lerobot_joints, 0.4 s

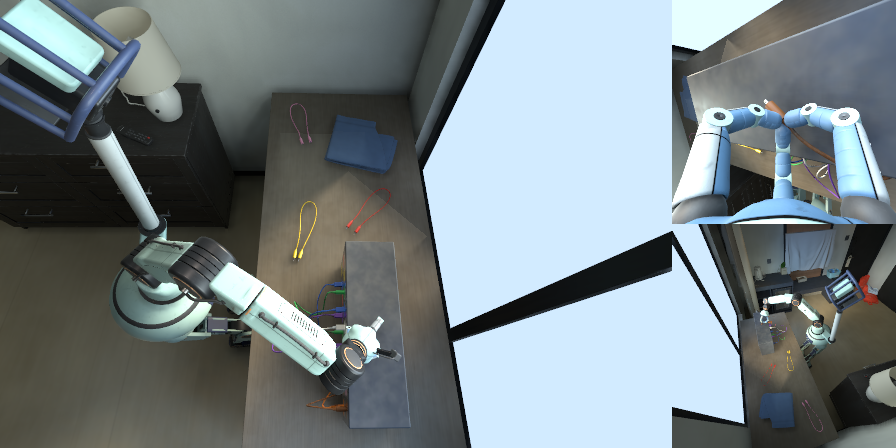R joints 43 32 73 45 67 84, 537 -305 265, 46 34 -82, -66 -49 -57, 6, tips 0 -12 131, 9 4 132, -10 4 132. Torso joints 217. Base. Camera 369 -411 1208, 13 43 -89, 98 -20 5
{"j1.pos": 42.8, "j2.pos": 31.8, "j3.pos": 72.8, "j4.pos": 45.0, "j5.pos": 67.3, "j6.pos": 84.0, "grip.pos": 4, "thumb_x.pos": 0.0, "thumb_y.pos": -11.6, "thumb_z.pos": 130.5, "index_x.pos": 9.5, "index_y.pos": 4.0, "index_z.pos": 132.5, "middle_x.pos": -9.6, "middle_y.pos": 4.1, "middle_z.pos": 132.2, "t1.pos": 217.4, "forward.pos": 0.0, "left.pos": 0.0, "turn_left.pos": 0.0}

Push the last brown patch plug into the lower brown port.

{"j1.pos": 42.9, "j2.pos": 31.5, "j3.pos": 72.0, "j4.pos": 44.8, "j5.pos": 68.1, "j6.pos": 84.7, "grip.pos": 0, "thumb_x.pos": 0.0, "thumb_y.pos": -9.3, "thumb_z.pos": 129.6, "index_x.pos": -1.6, "index_y.pos": -0.1, "index_z.pos": 124.4, "middle_x.pos": 1.4, "middle_y.pos": 0.0, "middle_z.pos": 124.2, "t1.pos": 217.4, "forward.pos": 0.0, "left.pos": 0.0, "turn_left.pos": 0.0}
